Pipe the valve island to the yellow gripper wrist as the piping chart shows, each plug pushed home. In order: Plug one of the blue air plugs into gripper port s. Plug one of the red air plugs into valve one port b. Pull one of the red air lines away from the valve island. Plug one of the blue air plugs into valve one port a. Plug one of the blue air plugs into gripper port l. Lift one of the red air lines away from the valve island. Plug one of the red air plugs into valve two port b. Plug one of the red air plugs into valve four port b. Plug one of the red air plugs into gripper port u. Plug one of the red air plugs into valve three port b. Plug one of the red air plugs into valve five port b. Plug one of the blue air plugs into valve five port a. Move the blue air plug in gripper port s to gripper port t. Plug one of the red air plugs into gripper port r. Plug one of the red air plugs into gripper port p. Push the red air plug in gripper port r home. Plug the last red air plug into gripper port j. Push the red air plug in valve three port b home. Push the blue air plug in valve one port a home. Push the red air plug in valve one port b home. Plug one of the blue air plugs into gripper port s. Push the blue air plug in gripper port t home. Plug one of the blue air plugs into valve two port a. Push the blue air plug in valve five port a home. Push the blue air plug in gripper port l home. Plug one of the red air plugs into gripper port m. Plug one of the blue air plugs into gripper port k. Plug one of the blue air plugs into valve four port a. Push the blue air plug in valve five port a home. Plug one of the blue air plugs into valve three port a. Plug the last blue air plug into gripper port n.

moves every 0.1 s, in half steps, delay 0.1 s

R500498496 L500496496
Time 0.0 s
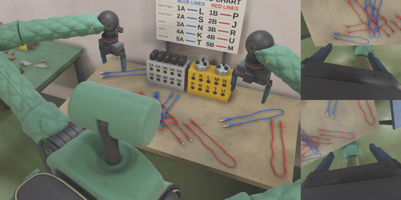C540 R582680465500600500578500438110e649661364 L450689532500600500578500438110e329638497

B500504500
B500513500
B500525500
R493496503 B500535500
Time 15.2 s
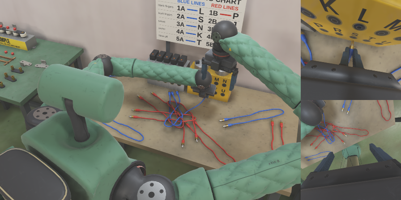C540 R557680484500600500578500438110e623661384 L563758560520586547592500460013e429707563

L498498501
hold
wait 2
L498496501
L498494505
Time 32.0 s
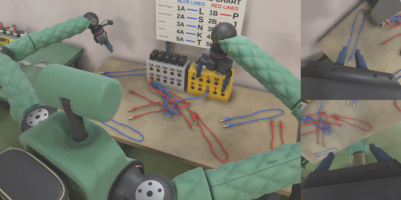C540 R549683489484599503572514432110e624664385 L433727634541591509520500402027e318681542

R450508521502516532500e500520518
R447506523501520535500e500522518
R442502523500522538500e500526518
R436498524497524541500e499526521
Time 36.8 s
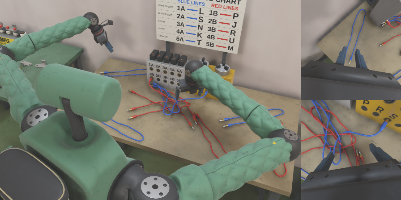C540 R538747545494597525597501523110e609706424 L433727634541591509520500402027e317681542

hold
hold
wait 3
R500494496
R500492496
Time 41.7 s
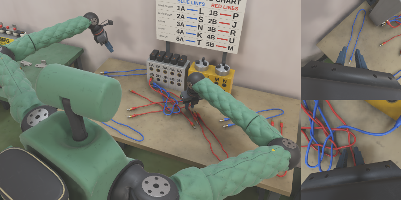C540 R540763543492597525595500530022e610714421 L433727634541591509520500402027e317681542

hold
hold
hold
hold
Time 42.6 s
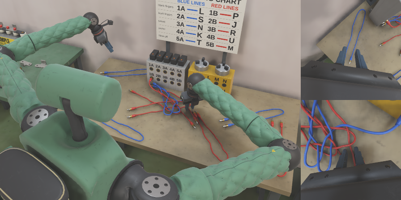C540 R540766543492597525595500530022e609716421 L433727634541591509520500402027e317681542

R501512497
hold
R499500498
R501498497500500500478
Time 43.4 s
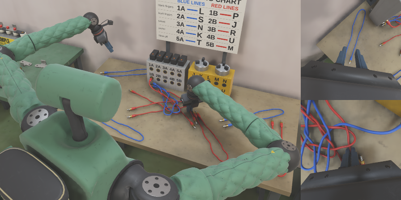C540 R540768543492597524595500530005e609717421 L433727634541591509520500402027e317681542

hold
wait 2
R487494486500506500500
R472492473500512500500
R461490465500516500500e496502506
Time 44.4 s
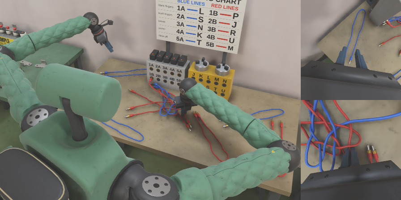C540 R530766535496597526599500516005e609717420 L433727634541591509520500402027e317681542

R460492461500516500500
R463490464500514500500
R470490470498512501500
R483494483
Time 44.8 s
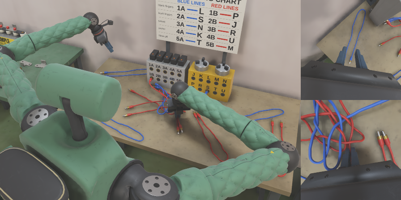C540 R522765528499596526600499505005e608718421 L433727634541591509520500402027e317681542

R494496492500502500500
hold
hold
R486498484498506501500
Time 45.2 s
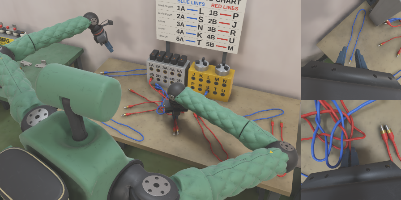C540 R521764527500596526600499503005e608718421 L433727634541591509520500402027e318681542

R471500472498512501500
R461500463500516500500
R456502459500518500500e488510517
R456502459501518502500
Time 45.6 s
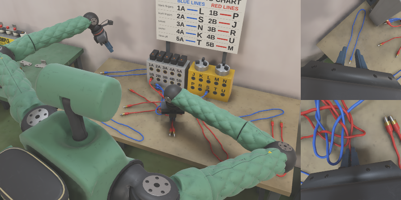C540 R515765522502596526600500493005e607720423 L433727634541591509520500402027e317681542

R456502459498518501500
R462504462498516501500
R468502469498514501500
R482500480
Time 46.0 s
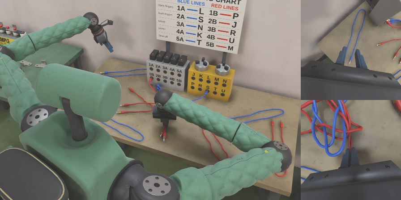C540 R507766514505596526598500481005e604723425 L433727634541591509520500402027e318681542

hold
hold
hold
hold
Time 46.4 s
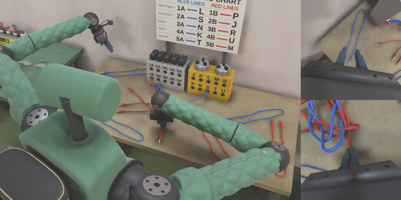C540 R505766513505597526598500479005e604724426 L433727634541591509520500402027e318681542

hold
hold
hold
hold
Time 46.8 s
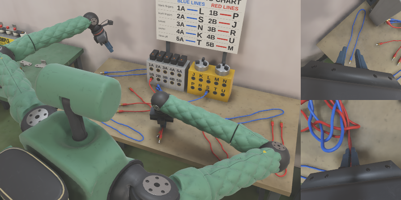C540 R505766513505597526598500479005e604724426 L433727634541591509520500402027e318681542

hold
hold
hold
hold
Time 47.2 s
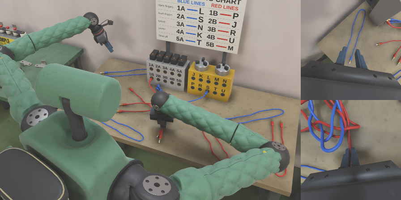C540 R505766513505597526598500479005e604724426 L433727634541591509520500402027e318681542

R503498479
R507498463
R510498456
R509498458
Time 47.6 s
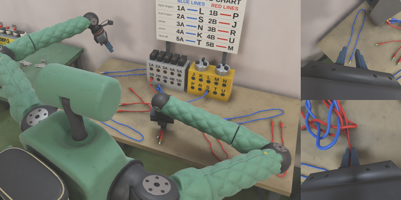C540 R506766509505596526598500479005e606724422 L433727634541591509520500402027e318681542

R504500471
hold
hold
hold
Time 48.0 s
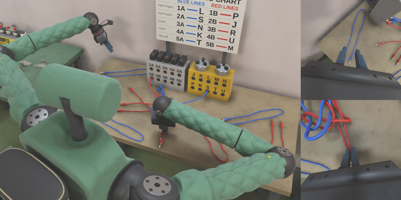C540 R507766505505596526598500479005e607724420 L433727634541591509520500402027e318681542

hold
hold
hold
hold
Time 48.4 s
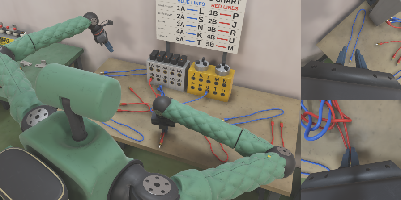C540 R507766505505596526598500479005e607724420 L433727634541591509520500402027e318681542

hold
hold
hold
hold
hold
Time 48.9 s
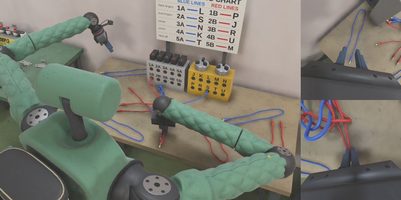C540 R507766505505596526598500479005e607724420 L433727634541591509520500402027e318681542

hold
hold
L516500482500490500507
L534506464500478500500
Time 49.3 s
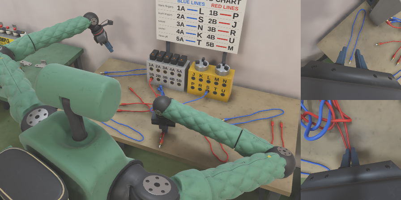C540 R507766505505596526598500479005e607724420 L434727633541591510523500403027e317681542

L557512442500464500500
L573516426500452500500
L583520414500444500500e526494519
L588522410500440500500e542490529
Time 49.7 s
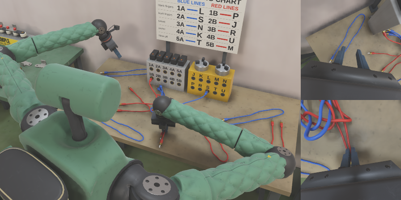C540 R507766505505596526598500479005e607724420 L448732620536591522553500415034e319681543

L591522406500438500500e561490540
L590522405500438500500e575492547
L590522405501438497500e593488551
L591524402499436498500e610490556
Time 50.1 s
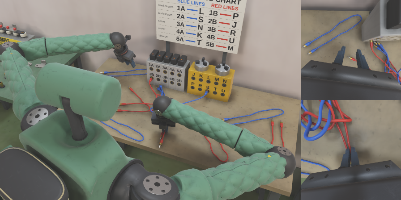C540 R507766505505596526598500479005e607724420 L467737600522590536585500447034e332678551

L594524403500434500500e635490560
L595524407500434500500e652492559
L595522435500440500500e654498551
L596518470500444500500e655502542
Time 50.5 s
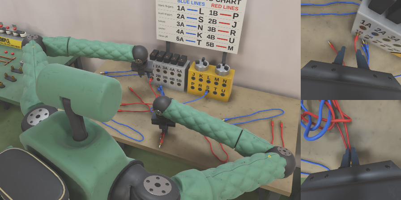C540 R507766505505596526598500479005e607724420 L488743583504590543600500491034e360676563

L583520507500456500500e633506528
L573520532502468499500e606510519
L546532532502480499500e574520512
L520540515e543524506
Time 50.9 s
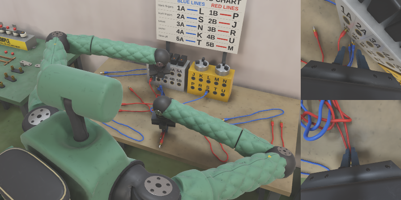C540 R507766505505597526598500479005e607724421 L503749588493590542599500516034e382677567

L503532501
L501512497
L501500497500500500500
L501498497
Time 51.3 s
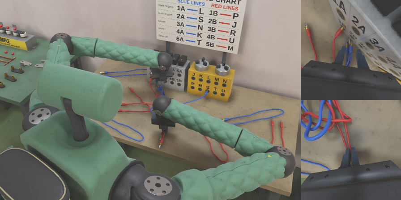C540 R507766505505596526598500479005e607724420 L503754588493590542599500517034e383679567

hold
hold
hold
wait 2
L499512503502500499500
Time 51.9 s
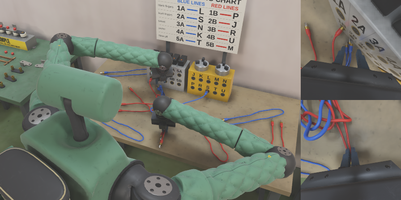C540 R507766505505596526598500479005e607724420 L503754588493590542599500517034e383679567

L497526508
L496528506503498501500
L499518503
L502512499502500499500
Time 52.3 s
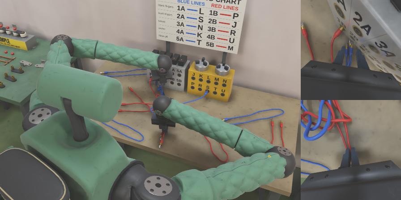C540 R507766505505597526598500479005e607724421 L503759590492590543598500518034e384682568

L499512498
L499514498
L499512498
L501508497
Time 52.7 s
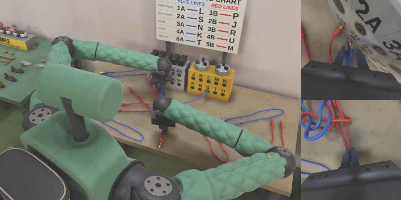C540 R507766505505596526598500479005e607724421 L503762590493590544598500517034e384684568

hold
hold
L499496498500500500466
hold
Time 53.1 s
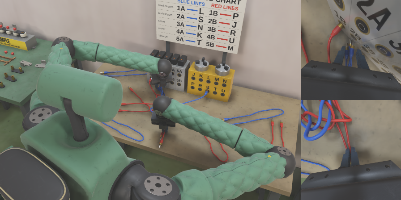C540 R507766505505596526598500479005e607724421 L503764590493590544598500517034e384684568

hold
hold
hold
hold
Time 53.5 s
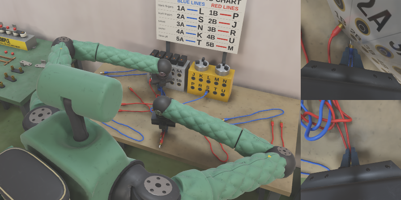C540 R507766505505596526598500479005e607724421 L503764590492590544598500517013e384684568

hold
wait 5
R499500503 L501470493e513486500
R496500511e494498511 L498442490503502501500
R495498513 L484418485504514500500
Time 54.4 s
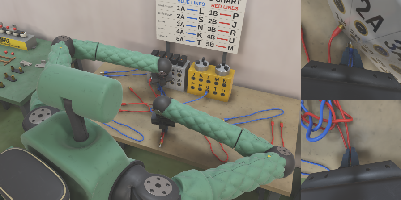C540 R507766507505597525598500479005e606724422 L503759590493589544599500517013e383680567

R494496516500500500500 L466412483509528500500
R494500516 L446424483515544499500
R495498518 L437436483520552500500
R495498518 L438446485519552498500
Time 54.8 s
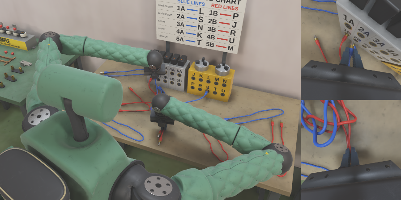C540 R505766510505597525598500479005e605724425 L493743587507584553599499489013e364675564

R497498517 L446454488516550497500
R498498510 L467474505512538497500e429504476
L487496524508524498500
L508514536504512500500
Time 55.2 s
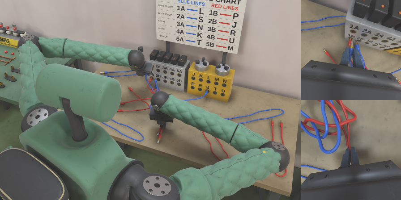C540 R505766513505597525598500479005e604723426 L485738588524579557592500462013e348675558

L514524540
R501498497 L511516528
L503504512
L500498500
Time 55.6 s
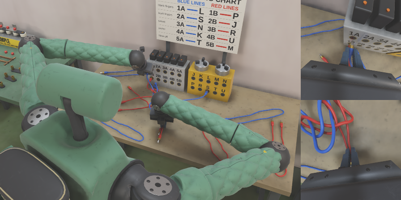C540 R505766513505597525598500479004e604723426 L487742594525579557592500460013e348677559

hold
hold
L502498499500500500500
hold
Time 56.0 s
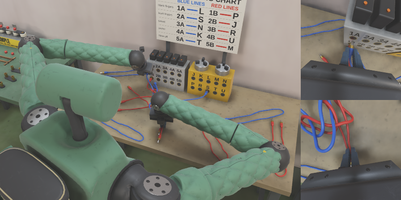C540 R505766513505597525598500479005e604723426 L487742594525578557592500460013e349677559

hold
L499496498
hold
hold
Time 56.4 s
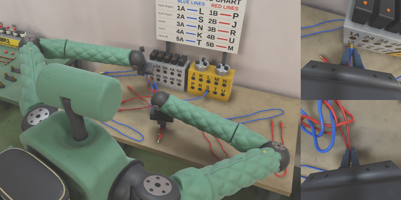C540 R505766513505597525598500479005e604723426 L487741594525578557591500460013e348677559

hold
hold
hold
L502498499
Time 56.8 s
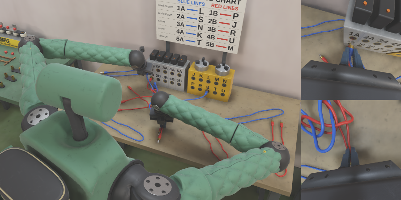C540 R505766513505597525598500479005e604723426 L487741594525578557591500460013e348677559

L504498503
L505498506
L504498509
L504498509
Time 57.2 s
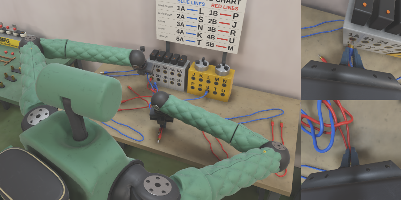C540 R505766513505597525598500479005e604723426 L488742595525578557591500460013e349677559

L504496509
L504496509
L504496509
L505498511
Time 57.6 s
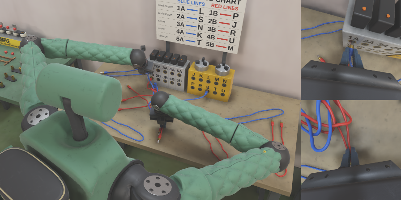C540 R505766513505597526598500479005e604723426 L488742597525579557592500460013e350677559

L508498512e519496507
L508498512
L508498512
L508498512
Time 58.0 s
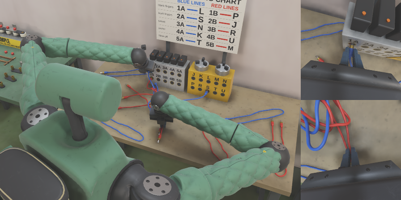C540 R505766513505597526598500479005e604723426 L489741598525579557592500460013e351676560

L509498515
L509498515
hold
hold
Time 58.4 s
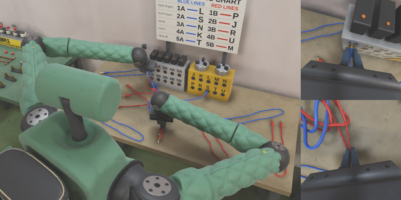C540 R505766513505597526598500479005e604723426 L489741599524579556592500460013e352676560

hold
hold
hold
hold
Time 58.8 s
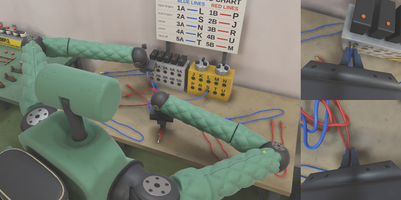C540 R505766513505597526598500479005e604723426 L489741599524579556592500460013e352676560

hold
hold
hold
L504498503
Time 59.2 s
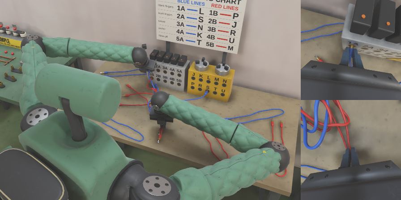C540 R505766513505597526598500479005e604723426 L489741599524579556592500460013e352676560

L500496496
R500498496
L500496496
hold
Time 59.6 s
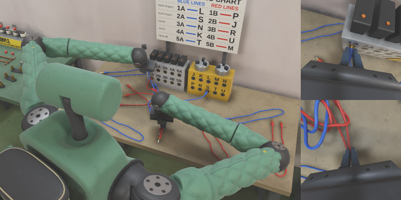C540 R505766513505597525598500479005e604723426 L489742599525578557592500460013e351677560

hold
hold
L500496496
hold
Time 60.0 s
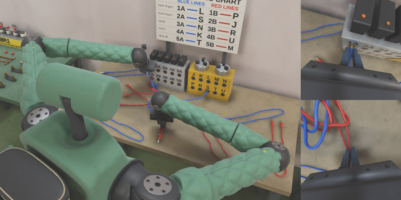C540 R505766513505597526598500479005e604723426 L490742599525578557592500460013e351677560

hold
hold
L500496496500500500515
hold
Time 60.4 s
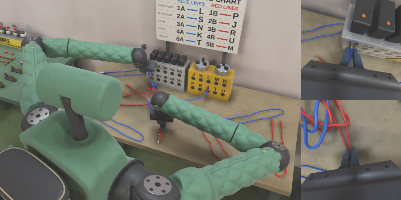C540 R505766513505597526598500479005e604723426 L490742599525578557592500460013e351677560

hold
hold
L496488491
L492470477
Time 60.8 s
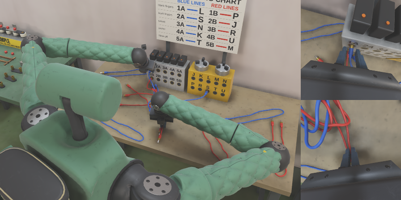C540 R505766513505597525598500479005e604723426 L489741599525578557592500460028e351677560

L491456462498496501495
L499460452495488503500e525480506
L519480447486476504500
L542506443478460506500
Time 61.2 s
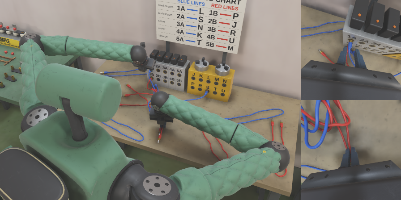C540 R505766513505597526598500479005e604724426 L490735589517582554596499472023e354673560

L553524444475452507500
L552530451476454505500e617502527
L538532464481464502500
L517536485489480501500
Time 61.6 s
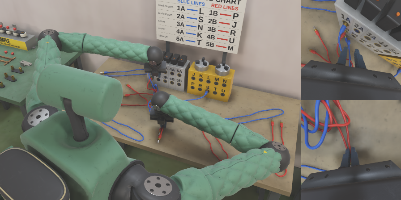C540 R505766513505597525598500479004e603723426 L500742581500590543600500501023e374672566

L506534499
L501518502
L502504499500500500500
hold
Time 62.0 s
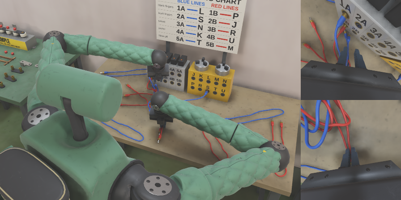C540 R505766513505597525598500479005e603724426 L500746581499591542600500503023e376675566

hold
hold
hold
hold
